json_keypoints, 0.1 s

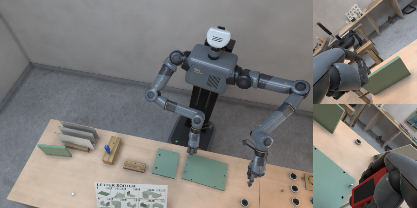R 481 78 201, 5 -1 -100, 98 19 5, 34, tips 0 18 121, 25 63 124, 6 73 125, -14 68 122. L 561 420 342, 14 4 -99, -96 -26 -14, 0, tips 36 -77 95, 30 -110 121, 6 -40 65, -13 -38 59. Base. Camera 1145 111 1638, -51 -23 -83, -41 91 0
{"right": {"points": [474.3, 79.6, 320.4, 454.2, 73.1, 199.2, 506.8, 83.3, 201.8], "thumb": [0.3, 18.0, 120.7], "index": [25.0, 63.4, 123.8], "middle": [5.6, 73.0, 125.3], "ring": [-14.4, 67.6, 121.8]}, "left": {"points": [544.3, 415.6, 460.3, 551.2, 417.5, 340.1, 570.3, 422.6, 342.9], "thumb": [35.5, -77.4, 94.9], "index": [29.5, -109.9, 120.6], "middle": [5.6, -40.5, 64.6], "ring": [-13.0, -37.7, 59.5]}, "base": [0.0, 0.0, 0.000]}

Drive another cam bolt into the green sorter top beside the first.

{"right": {"points": [474.4, 79.8, 319.2, 461.5, 74.6, 198.4, 499.8, 82.1, 200.3], "thumb": [14.2, 63.9, 104.8], "index": [23.6, 40.0, 113.7], "middle": [5.6, 53.5, 118.8], "ring": [-13.4, 61.2, 120.4]}, "left": {"points": [543.9, 415.4, 460.5, 550.8, 417.3, 340.3, 569.9, 422.5, 343.2]}}
